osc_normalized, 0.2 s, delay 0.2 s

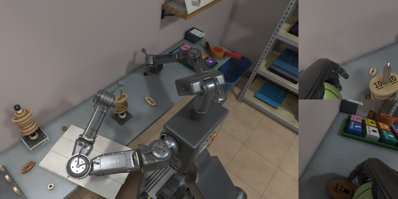R 609 -405 14, 36 -8 -93, -22 -98 0, 27, tips 16 17 124, 15 75 125, 6 44 68, -9 40 60, -21 40 54. L 451 146 207, 0 -38 -93, -100 1 -1, 44, tips 16 -6 124, 15 -87 125, 6 -43 74, -10 -40 66, -21 -40 59. Base. Camera -205 618 1123, 42 -52 -74, -73 -68 6

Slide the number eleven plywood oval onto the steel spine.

[-0.006, 0.020, 0.110, 0.000, 0.000, 0.000, 0.74, 0.000, 0.000, 0.000, 0.000, 0.000, 0.000, 0.000, 0.000, -0.009, 0.000, 0.000, 0.000, -0.001, 0.003, -0.007, 0.018, 0.091, -0.035, 0.013, -0.004, 0.014, 0.26, -0.006, -0.037, 0.000, 0.000, 0.031, 0.000, 0.000, 0.000, 0.000, 0.000, 0.000, 0.000, 0.000, 0.000, 0.000, 0.000, 0.000, 0.000]
